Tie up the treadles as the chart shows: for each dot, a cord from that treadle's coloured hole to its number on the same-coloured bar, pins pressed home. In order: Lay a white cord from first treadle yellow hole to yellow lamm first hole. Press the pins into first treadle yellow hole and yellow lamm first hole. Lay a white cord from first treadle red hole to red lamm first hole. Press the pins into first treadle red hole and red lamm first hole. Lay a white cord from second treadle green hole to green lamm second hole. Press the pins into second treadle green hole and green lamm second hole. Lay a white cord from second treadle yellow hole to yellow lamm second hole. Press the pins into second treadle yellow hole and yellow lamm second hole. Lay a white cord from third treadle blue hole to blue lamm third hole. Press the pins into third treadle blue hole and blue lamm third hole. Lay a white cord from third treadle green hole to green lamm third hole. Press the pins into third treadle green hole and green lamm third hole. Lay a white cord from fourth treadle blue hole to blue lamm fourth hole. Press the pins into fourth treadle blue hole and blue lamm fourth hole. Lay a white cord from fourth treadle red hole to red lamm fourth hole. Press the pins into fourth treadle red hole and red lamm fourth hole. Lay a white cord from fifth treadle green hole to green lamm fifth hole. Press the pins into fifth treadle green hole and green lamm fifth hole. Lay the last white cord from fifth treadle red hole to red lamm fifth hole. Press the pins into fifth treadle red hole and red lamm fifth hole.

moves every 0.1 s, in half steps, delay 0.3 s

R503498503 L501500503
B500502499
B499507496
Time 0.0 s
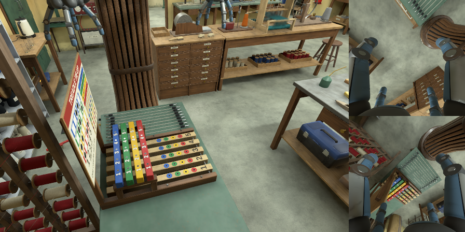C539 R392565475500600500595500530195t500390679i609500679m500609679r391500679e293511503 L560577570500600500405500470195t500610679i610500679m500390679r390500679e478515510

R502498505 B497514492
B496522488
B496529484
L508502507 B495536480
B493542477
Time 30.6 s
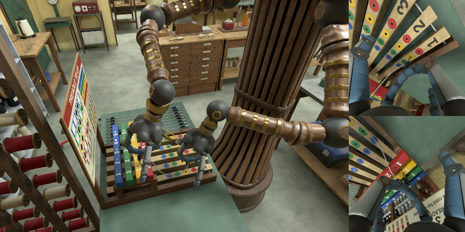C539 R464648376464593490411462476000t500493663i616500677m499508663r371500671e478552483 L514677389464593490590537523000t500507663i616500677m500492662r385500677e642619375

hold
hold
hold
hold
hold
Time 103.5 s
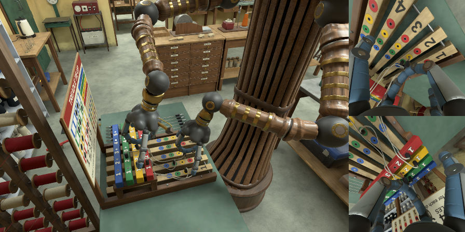C539 R460647389464593491410463476000t500494665i616500677m500508666r385500677e471550495 L512677402465593491590536524000t500507665i616500677m501492665r385500677e635616373

hold
hold
hold
hold
hold
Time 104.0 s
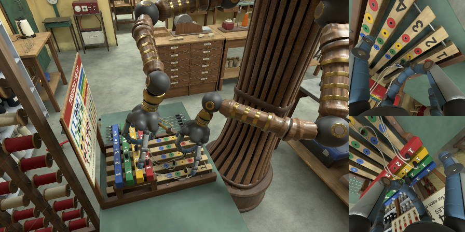C539 R461647389464593490410463476000t500494665i616500677m500508666r385500677e471550495 L511677403464593490590537524000t500507665i616500677m501492665r385500677e634616373

L501498501
hold
hold
hold
hold
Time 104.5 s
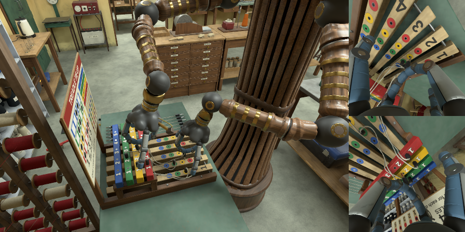C539 R461647389464593490410463476000t500494665i616500677m500508666r385500677e471550495 L511677403464593490590537524000t500507665i616500677m501492665r385500677e634616373

hold
hold
hold
hold
hold
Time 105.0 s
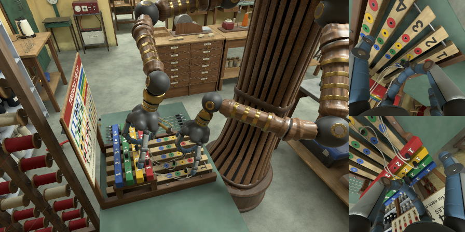C539 R461647389464593490410463476000t500494665i616500677m500508666r385500677e471550495 L511677403464593490590537524000t500507665i616500677m501492665r385500677e634616373

hold
hold
hold
hold
hold
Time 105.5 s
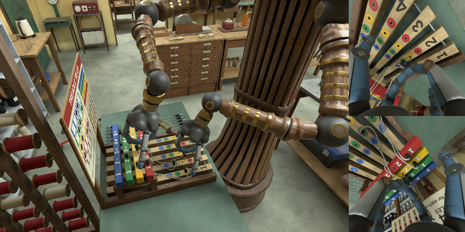C539 R461647389464593490410463476000t500494665i616500677m500508666r385500677e471550495 L511677403464593490590537524000t500507665i616500677m501492665r385500677e634616373

hold
hold
hold
hold
hold
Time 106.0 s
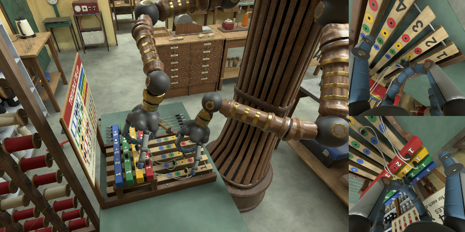C539 R461647389464593490410463476000t500494665i616500677m500508666r385500677e471550495 L511677403464593490590537524000t500507665i616500677m501492665r385500677e634616373

hold
hold
hold
hold
hold
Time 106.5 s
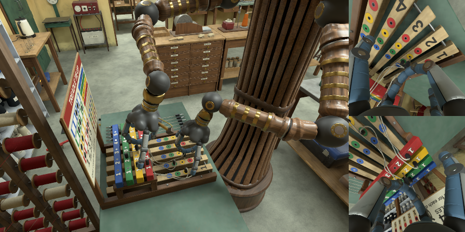C539 R461647389464593490410463476000t500494665i616500677m500508666r385500677e471550495 L511677403464593490590537524000t500507665i616500677m501492665r385500677e634616373

hold
hold
hold
hold
hold
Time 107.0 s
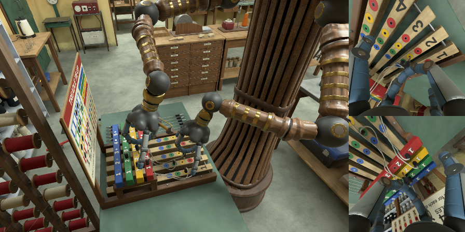C539 R461647389464593490410463476000t500494665i616500677m500508666r385500677e471550495 L511677403464593490590537524000t500507665i616500677m501492665r385500677e634616373

hold
hold
hold
hold
hold
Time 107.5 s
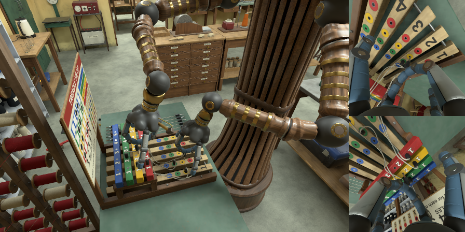C539 R461647389464593490410463476000t500494665i616500677m500508666r385500677e471550495 L511677403464593490590537524000t500507665i616500677m501492665r385500677e634616373

hold
hold
hold
hold
hold
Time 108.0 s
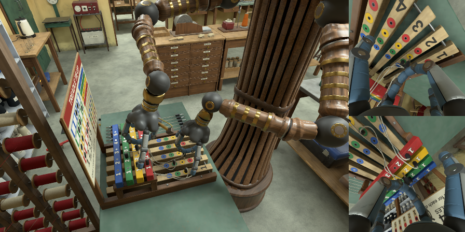C539 R461647389464593490410463476000t500494665i616500677m500508666r385500677e471550495 L511677403464593490590537524000t500507665i616500677m501492665r385500677e634616373

hold
hold
hold
hold
hold
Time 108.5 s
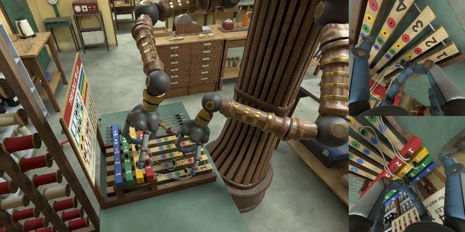C539 R461647389464593490410463476000t500494665i616500677m500508666r385500677e471550495 L511677403464593490590537524000t500507665i616500677m501492665r385500677e634616373

hold
hold
hold
hold
hold
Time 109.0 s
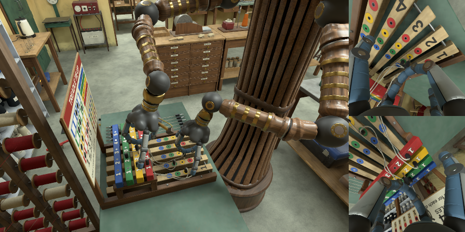C539 R461647389464593490410463476000t500494665i616500677m500508666r385500677e471550495 L511677403464593490590537524000t500507665i616500677m501492665r385500677e634616373

hold
R501498504
R500498506e503496492
Re503496492
hold
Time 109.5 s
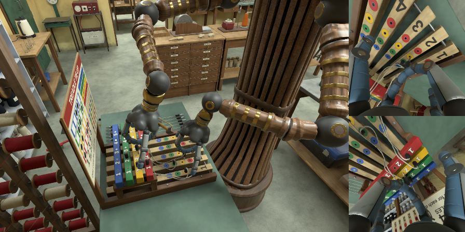C539 R461647389464593490410463476000t500494665i616500677m500508666r385500677e471550495 L511677403464593490590537524000t500507665i616500677m501492665r385500677e634616373

hold
hold
hold
hold
hold
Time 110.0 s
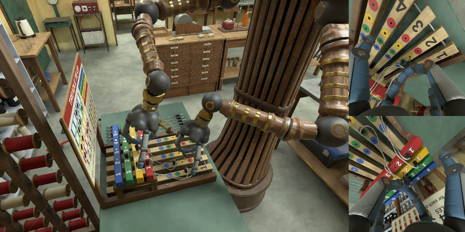C539 R461647390464593490410463476000t500494665i616500677m500508666r385500677e471549495 L511677403464593490590537524000t500507665i616500677m501492665r385500677e634616373

hold
hold
hold
hold
hold
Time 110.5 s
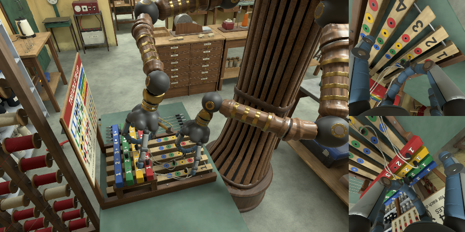C539 R460647390464593490410463476000t500494665i616500677m500508666r385500677e471549495 L511677403464593490590537524000t500507665i616500677m501492665r385500677e634616373

hold
hold
hold
hold
hold
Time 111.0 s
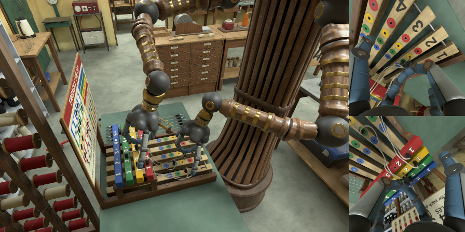C539 R460647390464593490410463476000t500494665i616500677m500508666r385500677e471549495 L511677403464593490590537524000t500507665i616500677m501492665r385500677e634616373

hold
hold
hold
hold
hold
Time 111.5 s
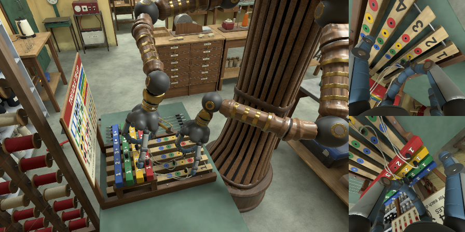C539 R460647390464593490410463476000t500494665i616500677m500508666r385500677e471549495 L511677403464593490590537524000t500507665i616500677m501492665r385500677e634616373

hold
hold
hold
hold
hold
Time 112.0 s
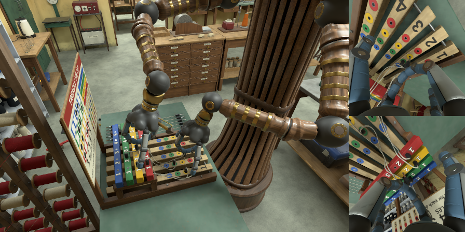C539 R460647390464593490410463476000t500494665i616500677m500508666r385500677e471549495 L511677403464593490590537524000t500507665i616500677m501492665r385500677e634616373

hold
hold
hold
hold
hold
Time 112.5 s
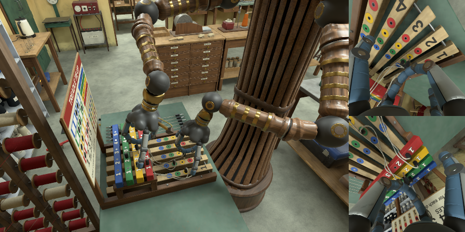C539 R460647390464593490410463476000t500494665i616500677m500508666r385500677e471549495 L511677403464593490590537524000t500507665i616500677m501492665r385500677e634616373

hold
R498502504 L499500501
R496504504 L494502500
R493508504 L493506498
R491510505 L493508496
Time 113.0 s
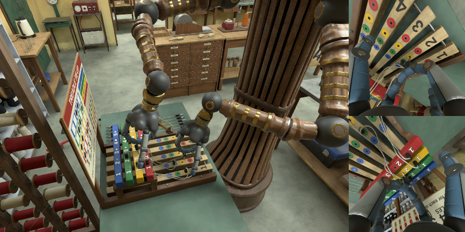C539 R460647390464593490410463476000t500494665i616500677m500508666r385500677e471549495 L511677403464593490590537524000t500507665i616500677m501492665r385500677e634616373

R491510505 L493510496
R493510504 L494508497
R494510506 L496508496
R494508506 L496510496
R501508501 L504510502
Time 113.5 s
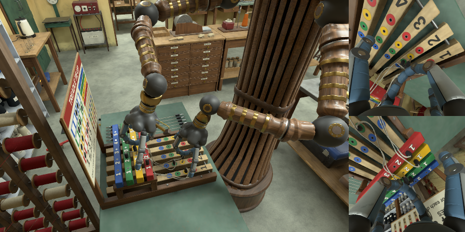C539 R458650390464593490410463476000t500494665i616500677m500508666r385500677e470550496 L509679401464593490590537524000t500507665i616500677m501492665r385500677e633616374

R510506499 L511508509
R511502500
hold
hold
hold
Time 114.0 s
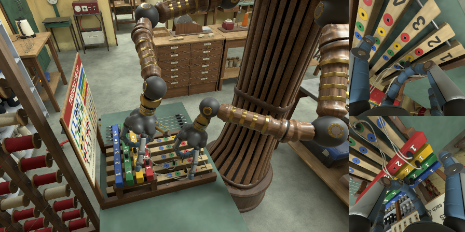C539 R458653390464593490410463476000t500494665i616500677m500508666r385500677e471552496 L509682401464593491590537524000t500507665i616500677m501492665r385500677e634617375

hold
hold
R501498501
L501500504
hold
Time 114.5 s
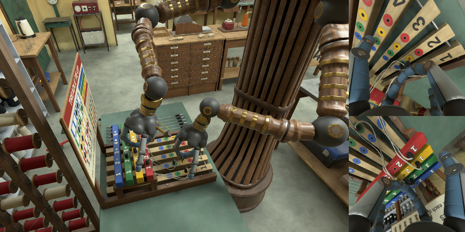C539 R458653391464593490410463476000t500494665i616500677m500508666r385500677e471553496 L509682401464593490590537524000t500507665i616500677m501492665r385500677e634618375

hold
hold
hold
R500508503 L501506501
R500518503 L501518501
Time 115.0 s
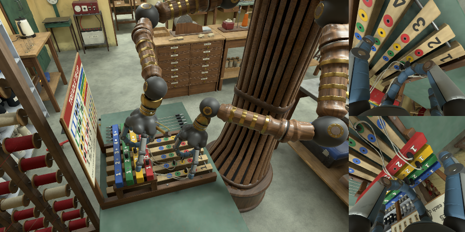C539 R458653390464593490410463476000t500494665i616500677m500508666r385500677e471553495 L509682402464593490590537524000t500507665i616500677m501492665r385500677e634618375

R501528501 L500528503e497504506
R501538501 L501540501t500484486e497506508
R500538500 L499542501e498510510
R500536500 L497540503m499524481e496510510
R497528500t500515487 L496528501e496506507
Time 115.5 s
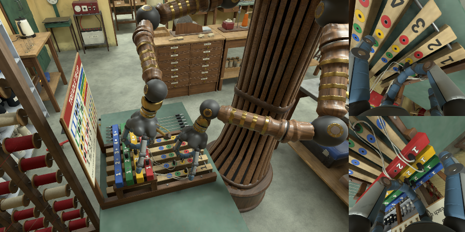C539 R458657391464593490410463476000t500495664i616500677m500509665r385500677e471555495 L509686402464593490590538524000t500506664i616500677m501492665r385500677e634618376

Lt500485488e496504504
hold
hold
hold
R496514501t500514488m500476481r499500500 L497516503m499523482r499500500
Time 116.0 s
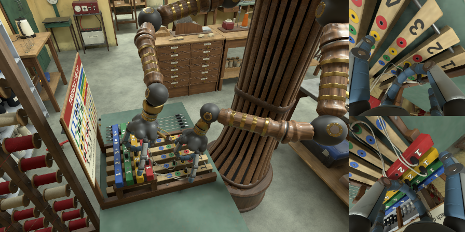C539 R459660391464593490411462476000t500495664i616500677m500509665r385500677e472557494 L510689402463593490589538524000t500506664i616500677m501492665r385500677e634619377

R496510501t500507492i509500496m500484487r491500495 L497512503t500492492i509500496m499515488r490500496
R497500503t500496496i521500489m500498494r480500489 L498500504t500503497i520500489m499501495r480500489
R500486508t500489499i528500482m500507498r478500487e496484504 L501486510t500510499i523500486m499492498r482500489
R505464520500502500500t500490500m500510499r480500487 L505466523500502500500t500510499i520500486m499490499r484500489
R509448536499506499500t500491501r487500490 L509450538499506499500t500509500i513500490r485500489
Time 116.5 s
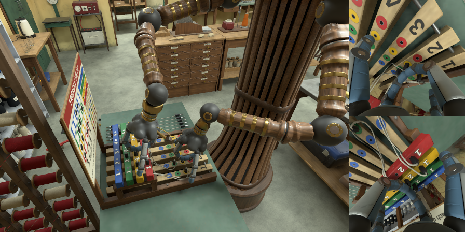C539 R458660391464593490411463476000t500494664i620500675m500508664r380500675e472557494 L510689401464593491590537524000t500507664i620500675m501492664r379500675e634619377

R506450558499512496500t500497501m500504501r492500493 L510450560497512497500t500503500i508500493m500496501e472482491
R495460573497520494500i505500496 L504458576496518496500
R482474589496526493500t500501500e474488566 L495474593495526491500
R475488598496532490500e474494583 L490488606495532489500t500499500i504500497
R469496607496536487500e477504591 L487494611495536489500
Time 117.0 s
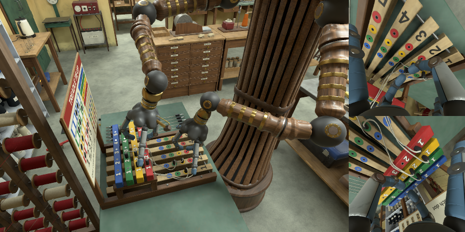C539 R459650400465593491408464482015t500482663i642500661m500517663r355500659e467551502 L511679411464593492591536518016t500518662i645500659m500483663r355500659e632617375

R470502611496538487500e481508596 L486498616493538490500i503500497
R470502611495540489500e486512596 L489498619493538490500
R472500610495540489500e492514596 L490498617496538490500
R470502608495538489500e496510598 L489500616496538490500
R472506607495538489500e502514595 L489502613495538489500
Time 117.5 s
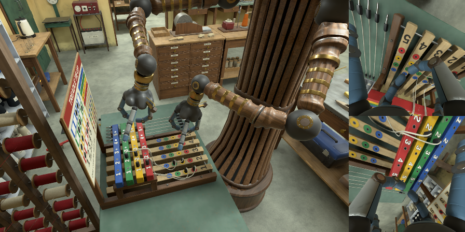C539 R452648428472596496405473515014t500483663i646500657m500517663r354500657e460549527 L508677442472596496595527485014t500517662i646500657m500483663r354500658e612613378

R469514601496538490500e508522589 L489506607495538489500
R469526595497538489500e512528580 L490512603496538490500
R470548587496538487500e515538568 L492522593496538490500
R468562577495538489500e518548560 L494530583495538491500
R466574568495538491500e521558549 L492536576495538491500
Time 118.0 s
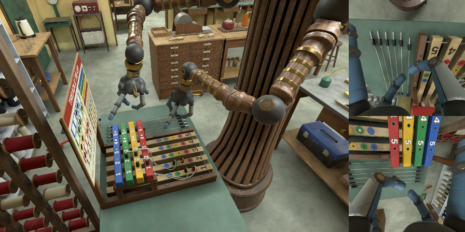C539 R443650458482598499415484550014t500483663i646500657m500517663r354500657e460552556 L504678473482598499585515450014t500517662i646500657m500483663r354500658e586607392

R462582561495536491500e522560534 L493540571496538490500
R456586550493536490500e521562519 L493538559496536490500
R448586538495536491500e518562502 L492536552496536493500
R439584525495536491500e513564476 L490532542496536493500
R433580514495536491500e512562461 L489530532496534490500
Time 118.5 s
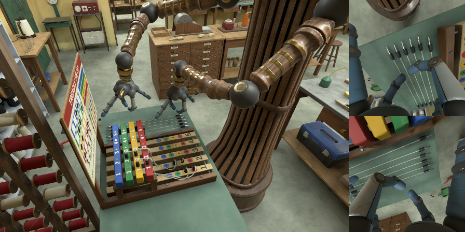C539 R433670478493600499438496578014t500483663i646500657m500517663r354500657e466565573 L502688495493600498562503422014t500517662i646500657m500483663r354500658e568603411

R435574507494532494500e508552451 L490524524496532493500
R442562503496526496500 L492520518497526494500
R460542499497518497500 L495512513499518496500
R477522497497510500500 L500506508499512499500
R490506498498504504500
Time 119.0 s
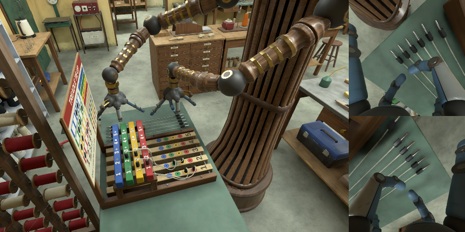C539 R415694483502600495467505594014t500483663i646500657m500517663r354500657e469581567 L498696505500600494533495406014t500517662i646500657m500483663r354500658e559600427

hold
hold
hold
R503498500500500500500
hold
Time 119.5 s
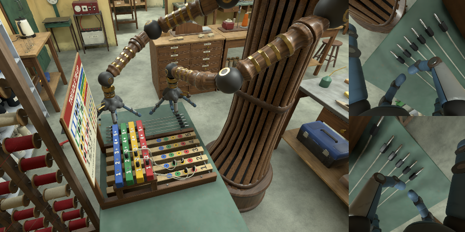C539 R410698483502600493474507596014t500483663i646500657m500517663r354500657e470586562 L498698507501600494526493404014t500517662i646500657m500483663r354500658e558599431

hold
L504500499
hold
hold
hold
R503508500 L503508500
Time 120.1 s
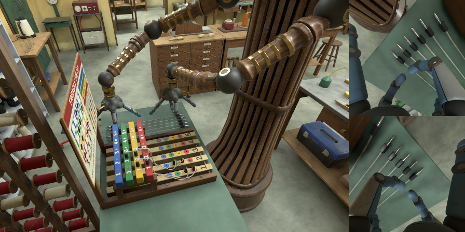C539 R410699483502600493474507596014t500483663i646500657m500517663r354500657e470586562 L498698507501600494526493404014t500517662i646500657m500483663r354500658e558599431

R503518500 L504520499
R504530499 L504532499
R503536500 L504538499500500500500
R503532500e505516473 L504534499
R503522500 L504524499
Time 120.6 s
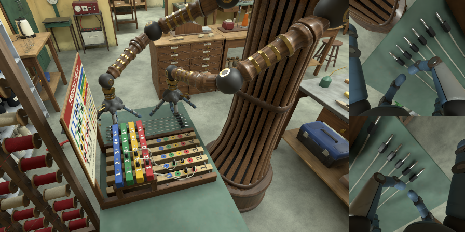C539 R410702483502600493474507596014t500483663i646500657m500517663r354500657e471587560 L498702506501600493526493404014t500517662i646500657m500483663r354500658e558600432

R503510500 L503512500
hold
hold
Rm500501501
Rt500503500m500498501 Lt500498500m500502501
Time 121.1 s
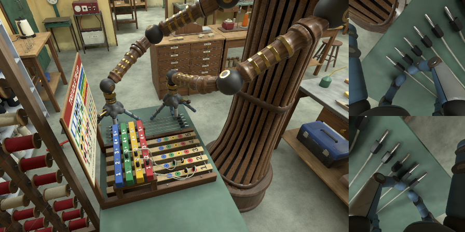C539 R410709483502600493474507596014t500483663i646500657m500516662r354500657e472591557 L498709506502600494526493404014t500517662i646500657m500484662r354500658e560603435

Rt500505500m500496501 Lt500496501m500504501
Rt500505500 Lt500496501
Rt500505500m500496501 L504500499t500495500m500504500
Rt500505500m500496501 Lt500495500m500504501
Rt500505500m500496501 Lt500495500m500504501
Rt500505500m500496500 Lt500495500m500504501
